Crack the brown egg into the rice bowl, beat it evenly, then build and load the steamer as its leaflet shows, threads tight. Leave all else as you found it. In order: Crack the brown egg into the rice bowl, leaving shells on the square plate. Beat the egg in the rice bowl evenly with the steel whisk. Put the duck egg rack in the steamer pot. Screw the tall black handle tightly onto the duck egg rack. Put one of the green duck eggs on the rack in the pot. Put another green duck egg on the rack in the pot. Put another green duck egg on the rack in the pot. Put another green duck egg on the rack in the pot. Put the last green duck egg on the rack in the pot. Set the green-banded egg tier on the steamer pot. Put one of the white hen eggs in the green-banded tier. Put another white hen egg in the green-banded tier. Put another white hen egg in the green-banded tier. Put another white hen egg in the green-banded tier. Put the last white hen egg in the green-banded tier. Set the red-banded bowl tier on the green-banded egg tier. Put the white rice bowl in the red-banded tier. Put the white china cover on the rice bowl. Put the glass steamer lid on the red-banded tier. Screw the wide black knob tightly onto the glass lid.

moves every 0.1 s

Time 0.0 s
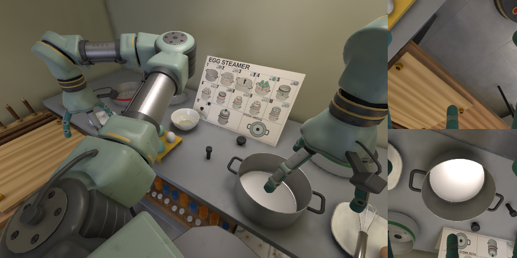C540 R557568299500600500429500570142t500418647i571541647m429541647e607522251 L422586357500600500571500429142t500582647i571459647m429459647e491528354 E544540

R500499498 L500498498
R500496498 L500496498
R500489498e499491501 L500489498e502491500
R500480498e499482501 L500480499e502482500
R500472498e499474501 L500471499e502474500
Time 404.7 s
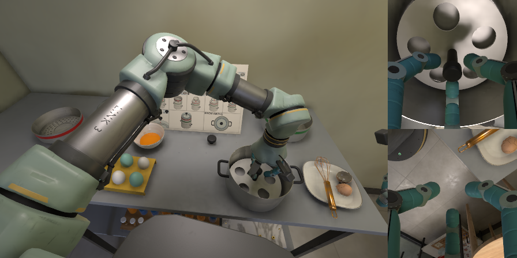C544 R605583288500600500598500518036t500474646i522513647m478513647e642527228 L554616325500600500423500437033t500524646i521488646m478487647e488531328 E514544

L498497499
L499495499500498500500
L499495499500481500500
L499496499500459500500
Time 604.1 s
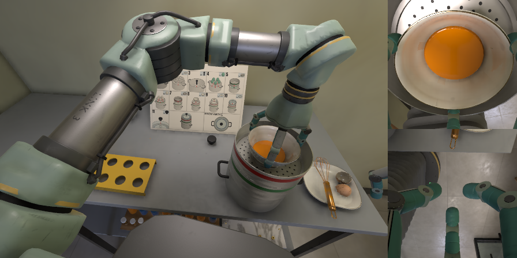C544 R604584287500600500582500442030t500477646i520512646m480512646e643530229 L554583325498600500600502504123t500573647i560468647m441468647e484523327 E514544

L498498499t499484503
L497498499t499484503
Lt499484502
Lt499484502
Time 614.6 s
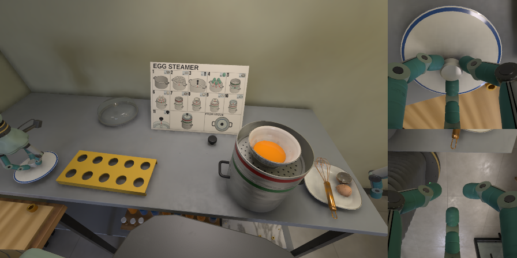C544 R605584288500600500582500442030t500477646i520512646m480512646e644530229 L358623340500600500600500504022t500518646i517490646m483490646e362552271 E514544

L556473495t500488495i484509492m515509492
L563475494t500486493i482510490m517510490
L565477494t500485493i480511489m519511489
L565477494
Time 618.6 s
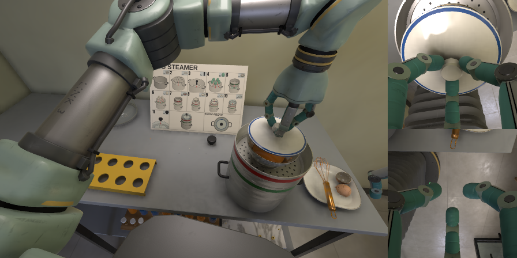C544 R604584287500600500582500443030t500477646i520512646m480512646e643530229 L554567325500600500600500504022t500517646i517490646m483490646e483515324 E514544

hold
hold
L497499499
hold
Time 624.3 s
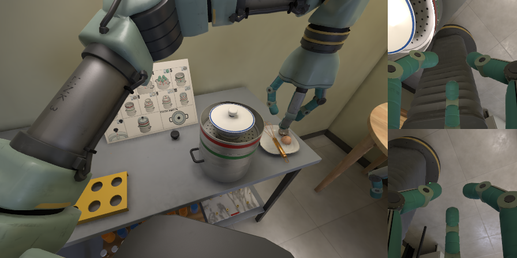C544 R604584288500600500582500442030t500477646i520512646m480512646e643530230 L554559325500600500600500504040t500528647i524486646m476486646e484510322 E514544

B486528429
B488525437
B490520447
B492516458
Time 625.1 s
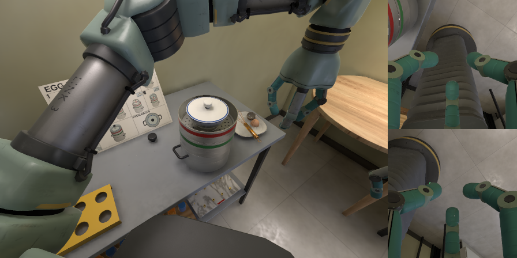C544 R605584288500600500582500442030t500477646i520512646m480512646e644530230 L555559325500600500600500504040t500528647i524486646m476486646e485510322 E514544

B500500500
Lt500505502i504498502m496498502
Lt500520505i517490505m483490505
Lt500535504i533481504m468481504
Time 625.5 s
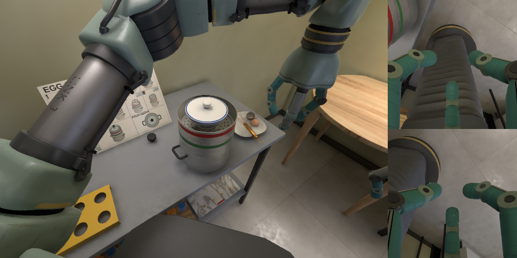C544 R604584287500600500582500442030t500477646i520512646m480512646e643530229 L554559325500600500600500504044t500530648i526485648m474485647e484510321 E514544

Lt500543500i540477499m462478500
Lt500534496i532482495m468482496
Lt500521495
Lt500510497m491495497
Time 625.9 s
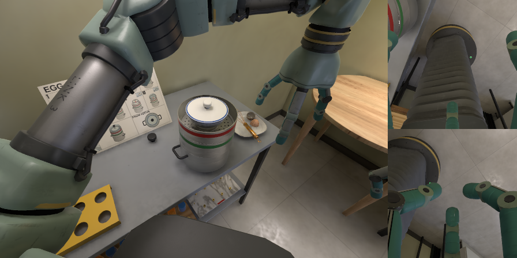C544 R604584287500600500582500442030t500477646i520512646m480512646e643530229 L555559325500600500600500504141t500578648i568461648m432461648e484510322 E514544

Lt500505498i503498499
hold
Lt500498500i498500500m501500500
L485500500500499500500t500486500i491505500m508505499
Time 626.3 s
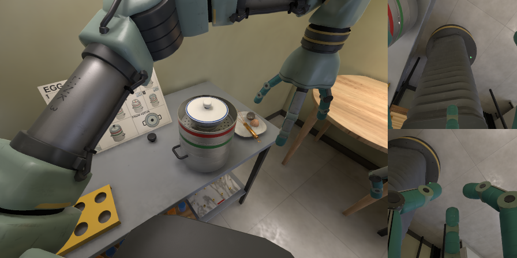C544 R604584287500600500582500442030t500477646i520512646m480512646e643530229 L555559325500600500600500504142t500583646i571459647m429459647e484510322 E514544

L468503502500498500500i490506500m510506499
L448505503500497500500t500489499i491506499m509505499
L437507504500496500500t500494500i491505500m509505500
L432507504500495500500t500495500i490506500m510506500
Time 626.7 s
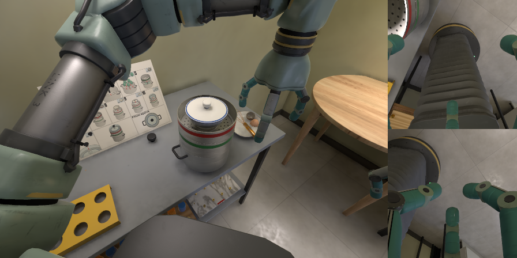C544 R604584287500600500582500442030t500477646i520512646m480512646e643530230 L540561326500600500600500507119t500568646i559466647m441466647e470511327 E514544

L431507504500495500500t500495500i490506500m510506500
L432507504500495500500t500494500i490506500m510506500
L432507504499496501500t500493500i490506500m510506500
L432508504499496501500t500492500i490506500m510506500e436512501
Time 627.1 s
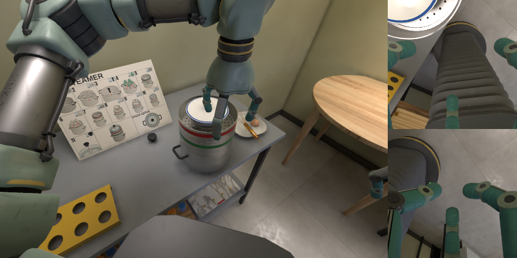C544 R605584287500600500582500442030t500477646i520512646m480512646e643530229 L517564328501600500599499513096t500560647i547473647m453473647e447514331 E514544

L431508504499496501500t500492500i490506498m510506498e436513497
L431508504500495500500t500492500i490506493m510506493e435514492
L431507504500495500500t500492500i489506490m510506490e436512487
L432507504500495501500t500492500i489506488m511506488
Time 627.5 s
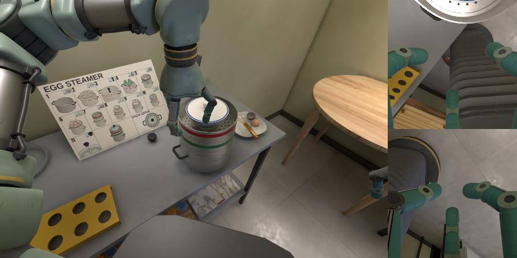C544 R605584287500600500582500442030t500477646i520512646m480512646e644530229 L494567330501600500598499519069t500550647i533481641m466481641e423518329 E514544

L432507504500496501500t500488494i490505492m510506492
L432507504500496501500t500488491i491505496m510505496
L432508504500496500500t500489489i492505499m509505499
L432507504500495500500t500488490i489507499m511506499
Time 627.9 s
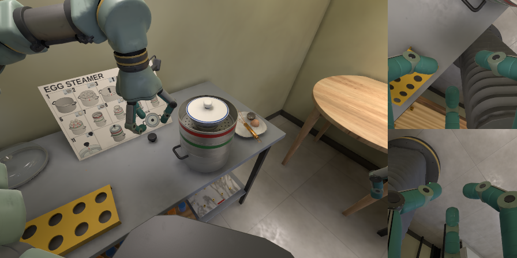C544 R605584287500600500582500442030t500477646i520512646m480512646e644531229 L470570332501600500597499524042t500536638i522487633m478487633e401522320 E514544

L432508504500495500500t500490494i490506499m510506499
L432508504500495501500t500492497i495503499m505503499
L433507504500496501500t500495500i496502500m504502500
L433507504500496501500t500496500
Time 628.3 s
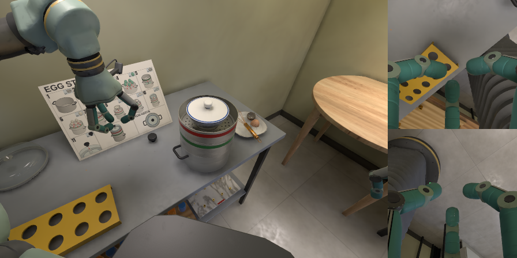C544 R605584287500600500582500442030t500477646i520512646m480512646e644530229 L447573334501600500596499529022t500525632i514492632m486492632e383528306 E514544

L433507504500496501500t500494500
L433508504500495501500t500494500
L433508505500495501500t500494500
L433507505500495500500t500495500
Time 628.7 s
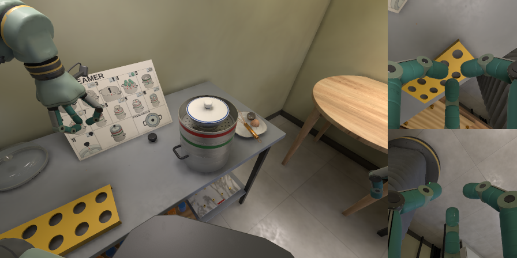C544 R605584288500600500582500442030t500477646i520512646m480512646e644530229 L423576336500600500594500535015t500519633i512493633m488493633e371536292 E514544

L433507505500496500500t500499499i499501499m501501499
L433507504500496501500t500497498i495503497m504503497
L433507504501496501500t500499500i499500500m500501500
L433507504501495501500t500497499i497501498m503502498
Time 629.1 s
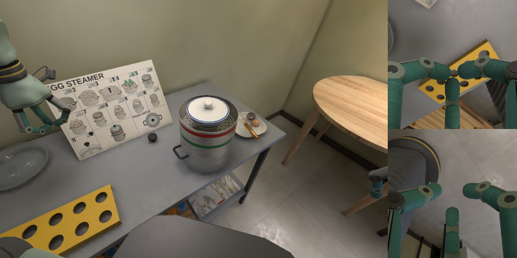C544 R605584288500600500582500442030t500477646i520512646m480512646e644530230 L400579338501600500592499539009t500515631i509495631m490494631e365543281 E514544

L433507505501495501500t500499501i503498501m498499501
L433507505500495501500
L433508505500496501500
L434512504500496501500
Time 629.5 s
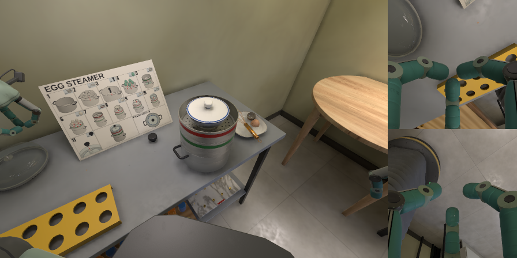C544 R605584288500600500582500442030t500477646i520512646m480512646e644530230 L379582340501600500590499544011t500514632i511493632m489494632e363548275 E514544

L436518504500496502500m499499501
L439525504500496502500
L443532504501496501500
L446537504501496501500
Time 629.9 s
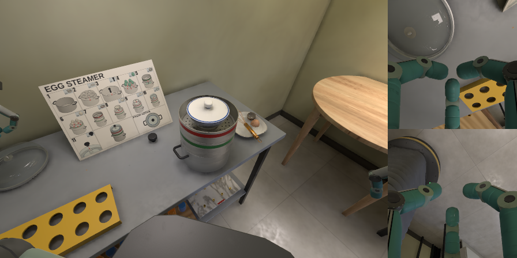C544 R605584288500600500582500442030t500477646i520512646m480512646e644530230 L354591342501600499587500549012t500514632i512493632m488493632e363549274 E514544

L448540504501496501500
L452537505501497502500
L458532504501497501500
L472521503
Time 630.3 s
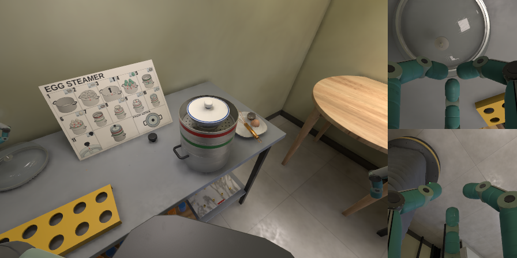C544 R605584288500600500582500442030t500477646i520512646m480512646e644530230 L339603343501600499585500552012t500514632i512493632m488493633e364548279 E514544

L486510502
hold
hold
hold
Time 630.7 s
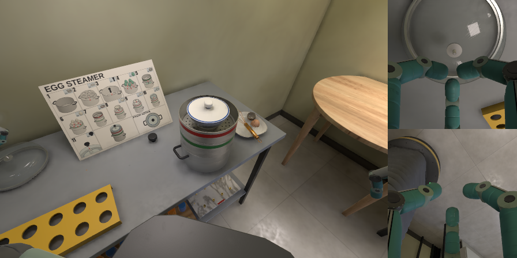C544 R605584288500600500582500442030t500477646i520512646m480512646e644530229 L333608344501600500585500553012t500514632i512493632m488493633e365548281 E514544

hold
hold
hold
L503497499
L503497498
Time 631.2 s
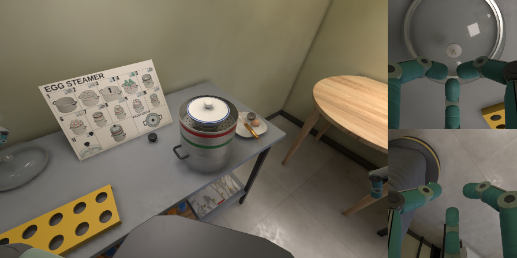C544 R605584288500600500582500442030t500477646i520512646m480512646e644530230 L333607344500600500585500553012t500514632i512493632m488493633e365548281 E514544

hold
hold
hold
L501511499
L502523499
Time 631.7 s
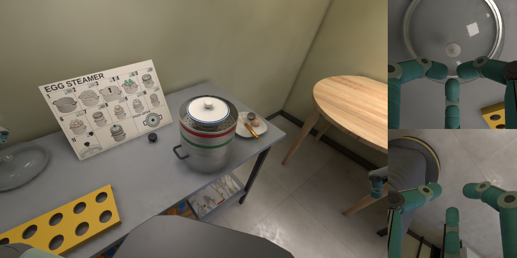C544 R605584288500600500582500442030t500477646i520512646m480512646e644530230 L334608344500600500585500553012t500514632i512493632m488493633e365548281 E514544

L502532498
L502531498
L501526498
L501520499
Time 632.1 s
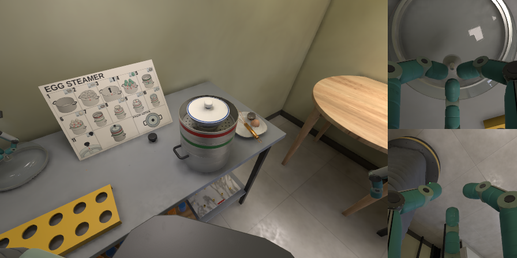C544 R605584288500600500582500442030t500477646i520512646m480512646e644530230 L334619344500600499585500553012t500514632i512493632m488493633e365550281 E514544

L500511499
hold
hold
hold
Lt500496500i497502500m504502500
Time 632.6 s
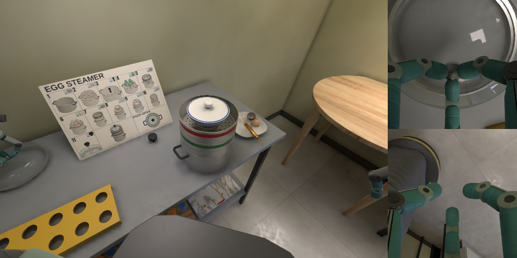C544 R605584288500600500582500442030t500477646i520512646m480512646e644530230 L334623344500600500585500553012t500514632i512493632m488493633e366551282 E514544

Lt500495500
Li496502500m504503500
Lt500495500i496502500m504503500
Lt500501500i496502500m502501500
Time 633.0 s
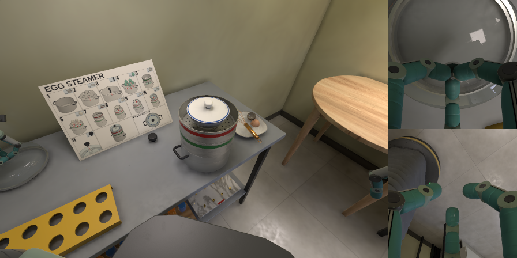C544 R605584288500600500582500442030t500477646i520512646m480512646e644530230 L334623344500600500585500553004t500510633i509495632m491495633e366551282 E514544

Lt500501500i496502500m500500499
Lt500496497i497502497m505503496
Lt500489493i490506490m513508489
Lt500486491i486508486m517510486
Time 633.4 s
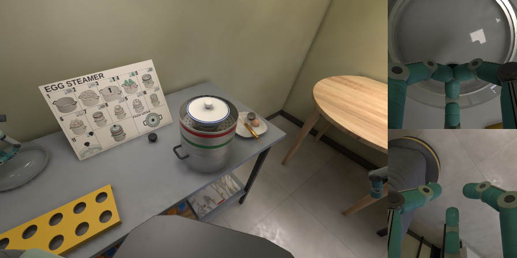C544 R605584288500600500582500442030t500477646i520512646m480512646e644530230 L334623344500600500585500553001t500509632i507496632m492496632e366551282 E514544

Li487508488
Lt500489492
Lm515510487
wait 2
L502485499
L503471499
L508455500t500488491i486509487m516510485
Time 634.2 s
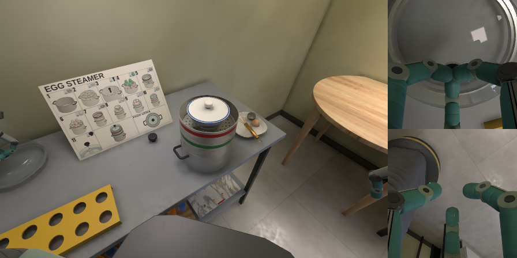C544 R605584288500600500582500442030t500477646i520512646m480512646e645530229 L334618344500600500585500553000t500508632i507496632m493496632e366550281 E514544

L514446500t500489492i487508488m515510487
L519441500t500487490i485509486m517511484
L522439501t500486489i483510484m519512482
L523440501t500484487i481511481m520513479
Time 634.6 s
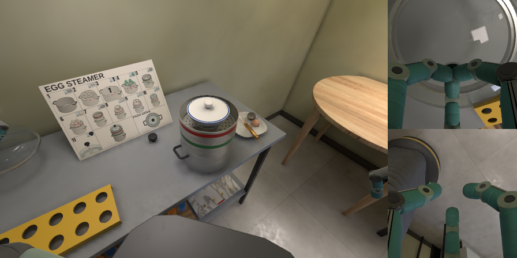C544 R605584288500600500582500442030t500477646i520512646m480512646e645531229 L340598344500600500585500553000t500508632i507496632m493495632e364548278 E514544

L523440501
L523440501
L523439502
Re500500501 L524439502e508474514
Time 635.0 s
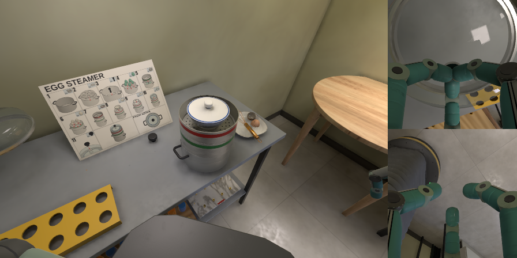C544 R605584288500600500582500442030t500477646i520512646m480512646e645530229 L347581345500600500585500553000t500508632i507496632m493495632e365544280 E514544

L525439502e509466514
L526438501e511459510
L529438501e512455508
L536450501e512460505
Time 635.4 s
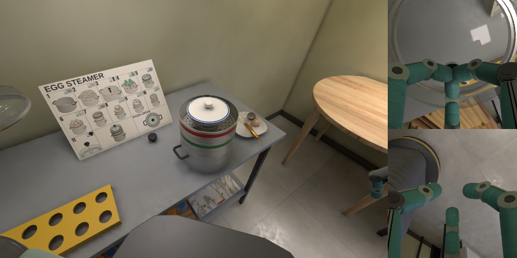C544 R605584288500600500582500442030t500477646i520512646m480512646e644531229 L356559346500600500585500553000t500508632i507496632m493495632e368532283 E514544

L546461502e510467504
L554477503e508479504
L559488504e506490505
L562496504
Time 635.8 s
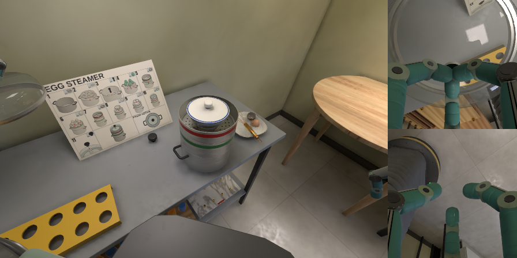C544 R605584288500600500582500442030t500477646i520512646m480512646e644530230 L375551348500600500585500553000t500508632i507496632m493495632e371524284 E514544

L563498504
L562499504e510495517
L562499504e512494519
L562499505e514491519
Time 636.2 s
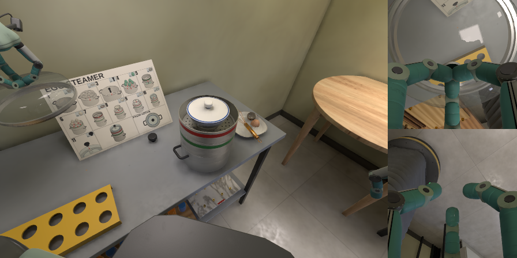C544 R605584288500600500582500442030t500477646i520512646m480512646e644530229 L396552349499600500585501553000t500508632i506496632m493495632e373523289 E514544

L563498505
L563499505
L563499505
L562500505
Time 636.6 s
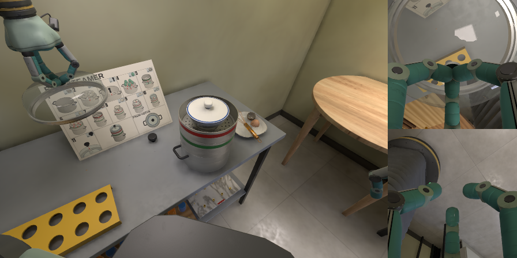C544 R605584288500600500582500442030t500477646i520512646m480512646e644531229 L418552352499600500585501553000t500508632i506496632m493495632e379520297 E514544

L562499505
L562499505
L562499505
L562499505
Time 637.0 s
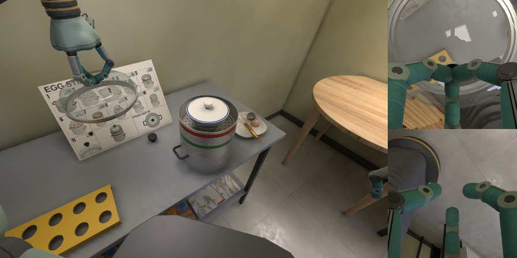C544 R605584287500600500582500442030t500477646i520512646m480512646e644531229 L439553354500600500585500553000t500508632i506496632m493495632e389518307 E514544

L562500505500500500500m520514479
L562499505
L561500505
L561499505
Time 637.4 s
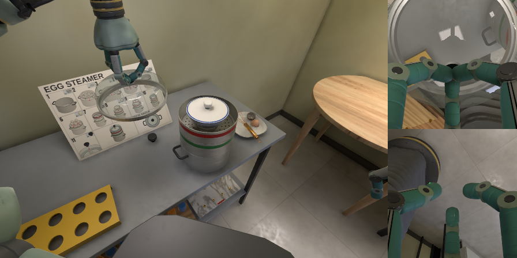C544 R605584287500600500582500442030t500477646i520512646m480512646e644531229 L461553356499600500585501553000t500508632i506496632m493496632e403516318 E514544

L561499504
L561499505
L560500505
L560499505
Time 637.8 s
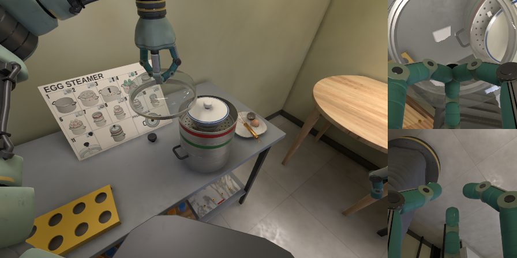C544 R605584287500600500582500442030t500477646i520512646m480512646e644531229 L483554358499600500585501553000t500508632i506496632m493496632e420514326 E514544

L560500504
L561500504e559504514
L559501504e559505511
L554505504e555507508
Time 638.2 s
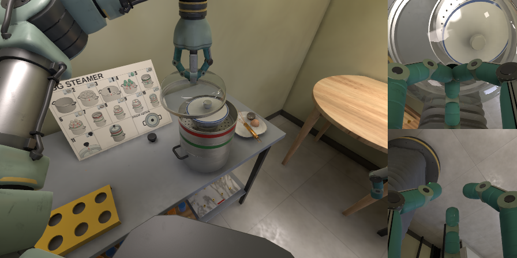C544 R605584287500600500582500442030t500477646i520512646m480512646e644531229 L501554359499600499585501553000t500508632i506496632m493496632e440515331 E514544

L545507504e546505504
L528506502
L512502500
hold
